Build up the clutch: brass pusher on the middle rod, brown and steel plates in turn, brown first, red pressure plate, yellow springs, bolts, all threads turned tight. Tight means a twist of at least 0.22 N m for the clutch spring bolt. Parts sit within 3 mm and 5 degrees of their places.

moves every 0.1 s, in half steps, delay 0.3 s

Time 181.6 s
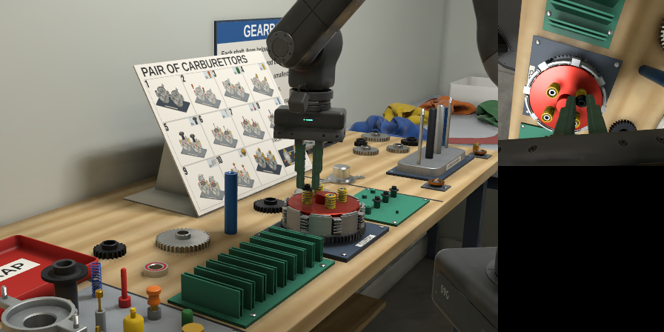C514 R521581514500600500402500519013e555448471

hold
R503498497500528500500
R503498497498574501500
R503498497498608501500
R503498497500620500500
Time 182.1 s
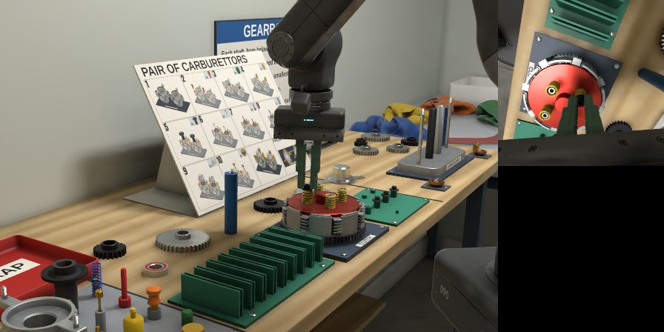C514 R521581514500600501401500517009e556448471

R503498497499622498500
R501498498499620498500
R501498498500620500500
R501498498500620500500
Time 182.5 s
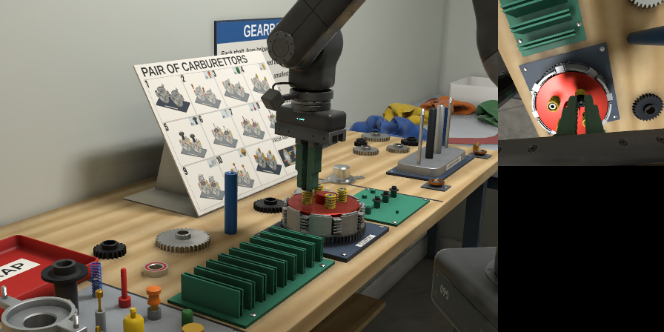C514 R521581514499600500427500569009e556448471

R501498498500620500500
R501498498500620500500
R501498498501620502500
R502498499500620500500
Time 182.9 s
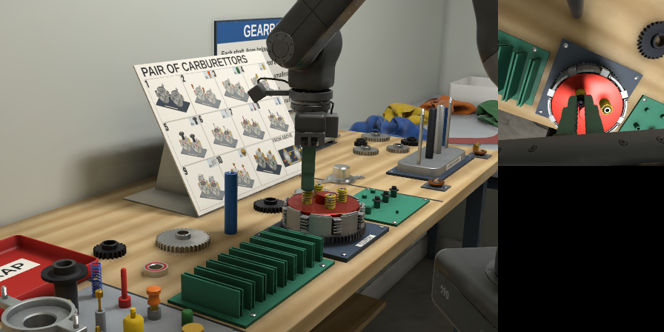C514 R521581514500600500520500598009e555448471

R502498499500618500500
R502498499500618500500
R502498499500620500500
R504498499500620500500
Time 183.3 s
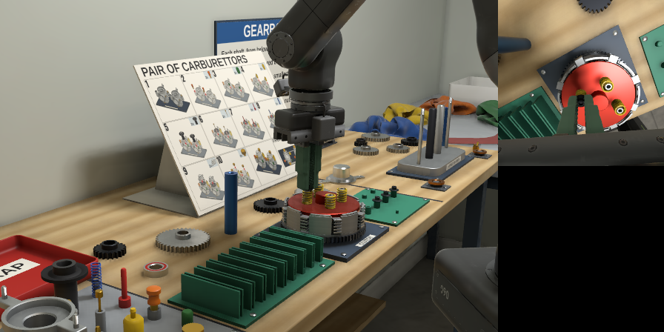C514 R521581514500600500589500545009e555448471

R504498499500620500500
R504498499500620500500
R504498499502620499500
R504498499502620499500
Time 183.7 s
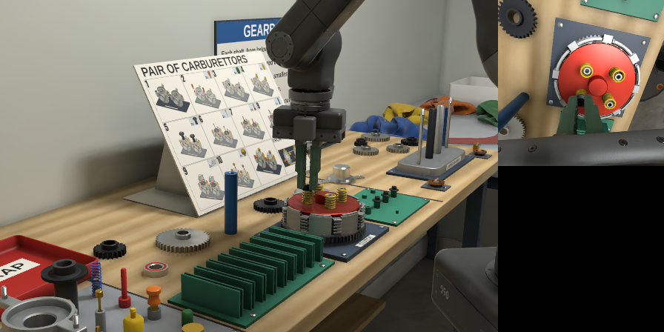C514 R521581514500600500591500459009e555448471

R504498499500618500500
R504498499500618500500
R503498497500594500500
R503498497500546500500
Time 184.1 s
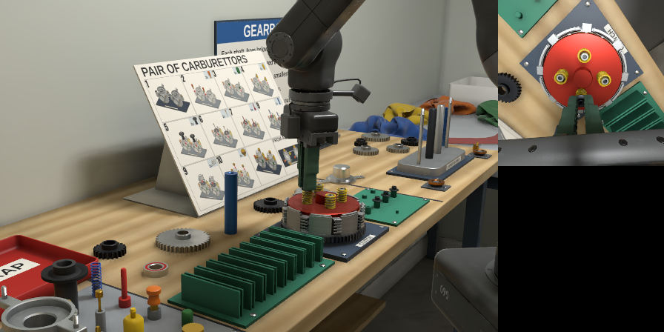C514 R521581514500600500525500403009e555448471

hold
hold
R503498497500500500510
R503498497500500500505
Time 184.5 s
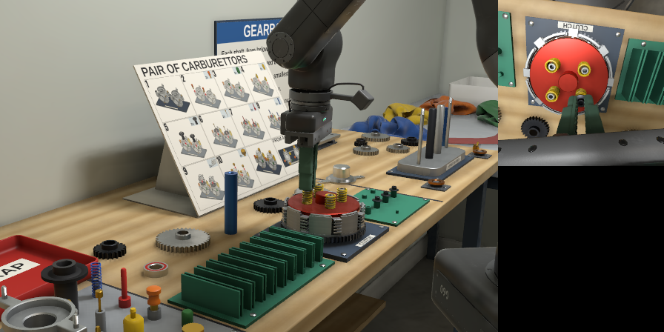C514 R521581514500600500462500408009e555448471

hold
hold
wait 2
R502500499500490500500
R502500499500450500500
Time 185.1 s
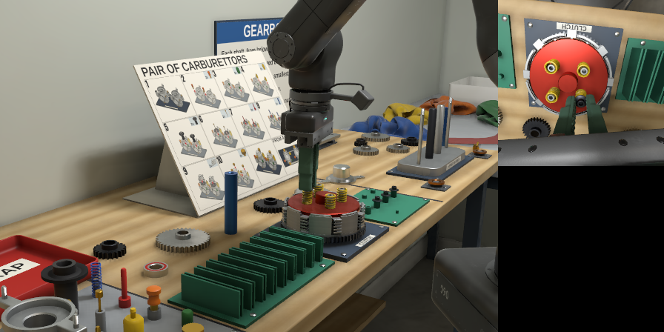C514 R521581514500600500461500408014e556448471

R499498498500406500500
R499498498500384500500
R501498498500380500500
R502500499500380500500
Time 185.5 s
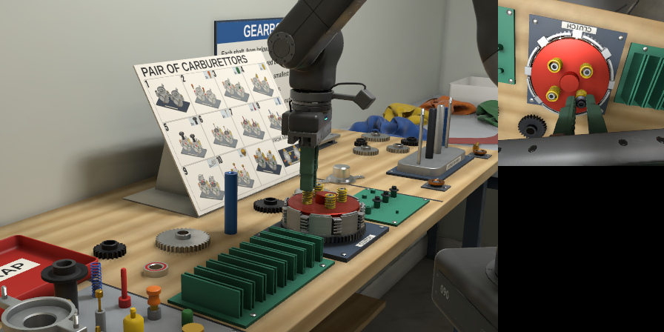C514 R522581514500600500476500403014e556448471

R502500499500380500500
R501498498500382500500
R501498498500382500500
R501498498500380500500
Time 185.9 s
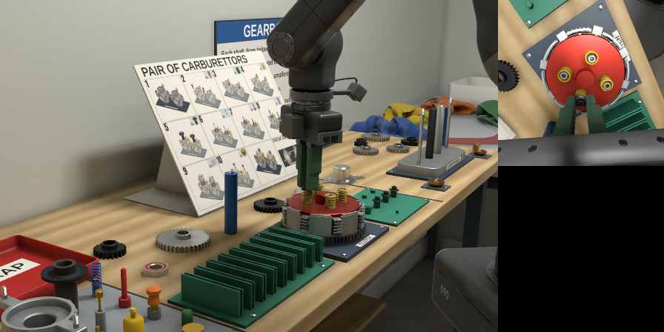C514 R521581514500600500560500420014e555448471

R501500498500380500500
R501500498500380500500
R502500499500380500500
R500498500500382500500
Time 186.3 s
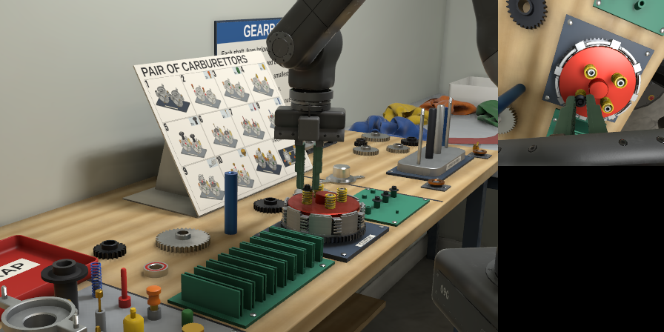C514 R521581514500600500600500496014e555448471

R501498498500382500500
R501498498501380502500
R501498498501380502500
R501498498502380499500
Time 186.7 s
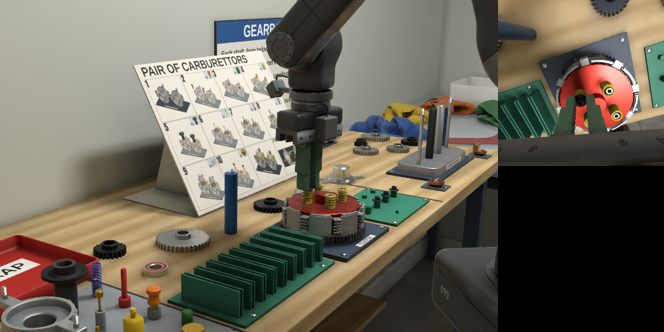C514 R521581514500600500565500576014e555448471

R501500498502380499500
R500500500500380500500
R500500500500382500500
R501498498500382500500
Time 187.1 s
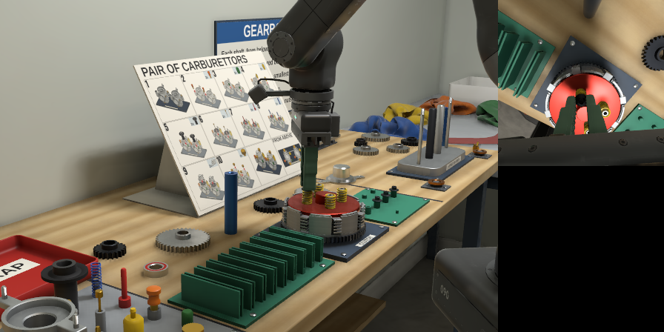C514 R521581514500600500481500598014e556448471

R501498498500388500486
R501498498500430500500
R502500499500476500500
hold
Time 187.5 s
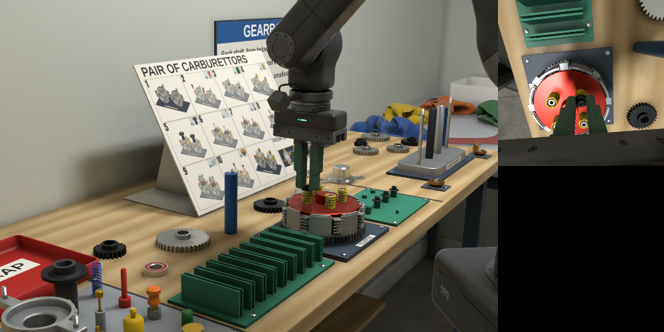C514 R521581514500600500412500547014e555448471

hold
hold
R504500499500508500500
R504500499500550500500
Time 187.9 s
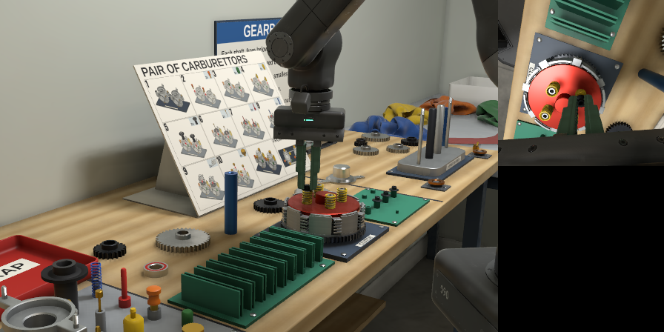C514 R521581514500600500402500517008e555448471

R504500499500596500500
R504500499500616500500
R504500499500620500500
R504500499499622498500
R503500497499622498500
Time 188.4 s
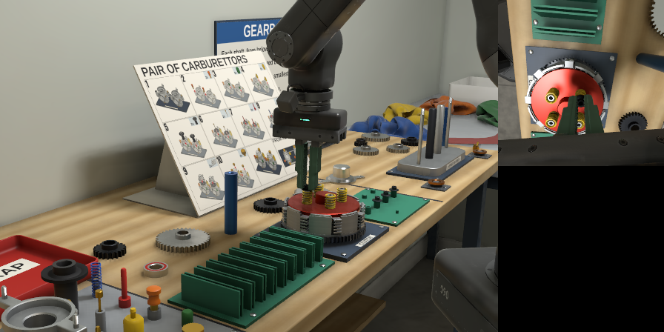C514 R521581514500600500414500551008e555448471

R503500497499622498500
R503500497500622500500
R504500499500620500500
R504500499500620500500
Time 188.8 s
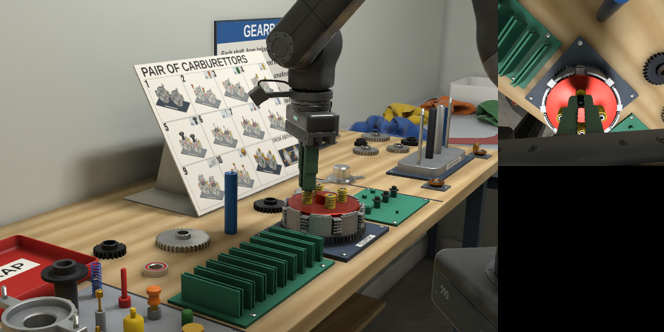C514 R521581514500600500486500599008e555448471

R504500499500620500500
R503500497500620500500
R503500497500620500500
R503500497498620501500
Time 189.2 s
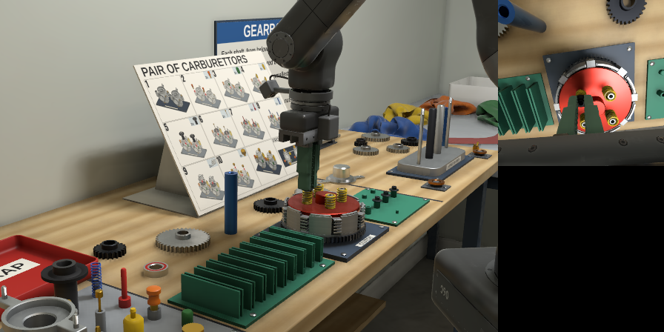C514 R521581514500600500568500573008e555448471

R503500497498622501500
R503500497500622500500
R504500499499620498500
R503500497500620500500
